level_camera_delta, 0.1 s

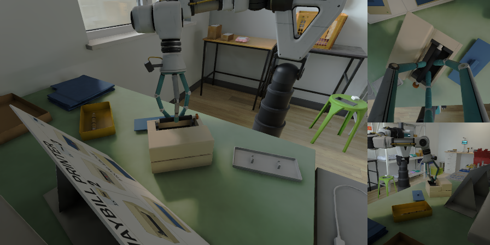R -22 342 505, 6 97 -25, -20 26 95, 23, tips 0 -14 199, 17 10 199, -18 9 199. Camera 455, 1 58 81, 100 -2 0

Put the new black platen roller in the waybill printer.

R500518502501499495485t500515495i494489497m506489497
